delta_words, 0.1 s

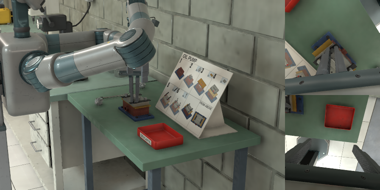R -23 476 1697, 0 100 0, 42 0 -91, 128. L -38 666 1961, 0 100 0, -99 0 10, 12. Camera 756, 0 31 95, 100 0 0

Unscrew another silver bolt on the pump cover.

R right 0 tipaway 0 L right 0 ccw 35 close 12
